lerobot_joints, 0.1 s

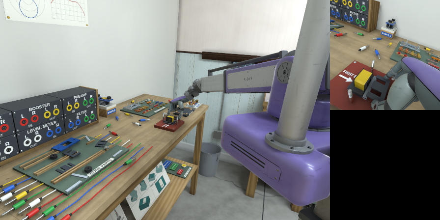R joints 7 75 216 45 -70 -56, 736 66 40, -27 29 -92, 74 68 0, 29, tips 17 11 123, 15 79 123, 7 32 70, -8 29 64, -17 31 57. Torso joints 701. Base. Camera -312 568 466, 87 -37 -32, -38 -92 5
{"j1.pos": 6.7, "j2.pos": 74.8, "j3.pos": 215.5, "j4.pos": 44.9, "j5.pos": -70.3, "j6.pos": -55.6, "grip.pos": 31, "thumb_x.pos": 16.5, "thumb_y.pos": 11.2, "thumb_z.pos": 122.5, "index_x.pos": 15.1, "index_y.pos": 78.5, "index_z.pos": 123.2, "middle_x.pos": 6.9, "middle_y.pos": 31.9, "middle_z.pos": 69.7, "ring_x.pos": -7.8, "ring_y.pos": 29.0, "ring_z.pos": 63.9, "little_x.pos": -17.3, "little_y.pos": 30.8, "little_z.pos": 56.6, "t1.pos": 701.2, "forward.pos": 0.0, "left.pos": 0.0, "turn_left.pos": 0.0}

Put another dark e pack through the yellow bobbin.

{"j1.pos": 6.6, "j2.pos": 74.6, "j3.pos": 212.0, "j4.pos": 45.2, "j5.pos": -69.6, "j6.pos": -56.2, "grip.pos": 15, "thumb_x.pos": 16.6, "thumb_y.pos": 21.2, "thumb_z.pos": 121.5, "index_x.pos": 16.0, "index_y.pos": 67.7, "index_z.pos": 122.9, "middle_x.pos": 6.9, "middle_y.pos": 31.9, "middle_z.pos": 69.6, "ring_x.pos": -8.1, "ring_y.pos": 29.2, "ring_z.pos": 62.4, "little_x.pos": -16.7, "little_y.pos": 30.8, "little_z.pos": 57.3, "t1.pos": 701.3, "forward.pos": 0.0, "left.pos": 0.1, "turn_left.pos": 0.0}
